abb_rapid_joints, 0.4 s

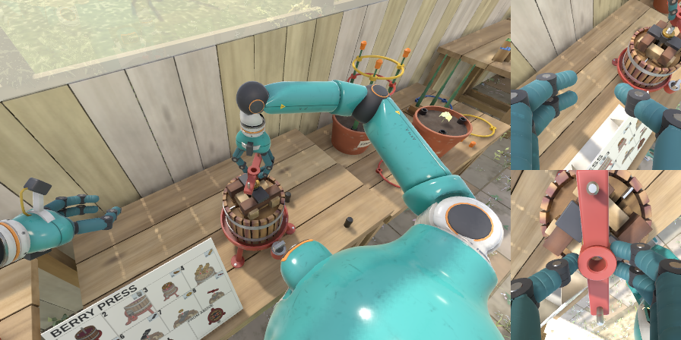R joints 104 45 -66 94 -78 98 28, 450 -59 375, -1 2 -100, -71 -70 -1, 29, tips 0 -23 145, 12 22 146, -12 23 147. L joints 61 113 -36 112 -40 51 -123, 447 303 493, 50 -59 -64, -77 -64 -1, 37, tips 0 28 145, 12 -26 146, -12 -26 146. Torso joints 476. Base. Camera 58 182 905, 55 -35 -75, -55 -84 -1
T_ROB_R: MoveAbsJ [103.5,45.3,-66.0,94.1,-77.8,98.5,28.3], vmax, fine, tool0;
T_ROB_R: g_MoveTo 28.7;
T_ROB_R: Set_thumb [0.0,-23.4,145.0];
T_ROB_R: Set_index [11.5,22.0,146.2];
T_ROB_R: Set_middle [-11.5,22.6,146.5];
T_ROB_L: MoveAbsJ [61.1,112.9,-36.3,112.1,-40.3,51.3,-123.2], vmax, fine, tool0;
T_ROB_L: g_MoveTo 37.0;
T_ROB_L: Set_thumb [0.0,27.6,145.1];
T_ROB_L: Set_index [11.5,-26.5,146.4];
T_ROB_L: Set_middle [-11.5,-26.5,146.4];
Set_torso [475.7];
Set_base [0.0,0.0,0.0];

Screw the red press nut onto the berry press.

T_ROB_R: MoveAbsJ [103.0,44.9,-66.5,94.9,-78.9,97.9,29.1], vmax, fine, tool0;
T_ROB_R: g_MoveTo 14.2;
T_ROB_R: Set_thumb [0.0,2.5,133.9];
T_ROB_R: Set_index [11.5,2.0,139.2];
T_ROB_R: Set_middle [-11.5,2.3,138.7];
T_ROB_L: MoveAbsJ [61.1,112.9,-36.3,112.2,-40.3,51.3,-123.3], vmax, fine, tool0;
T_ROB_L: Set_thumb [0.0,27.7,145.1];
T_ROB_L: Set_index [11.5,-26.6,146.3];
T_ROB_L: Set_middle [-11.5,-26.6,146.3];
Set_base [-0.1,0.0,0.0];
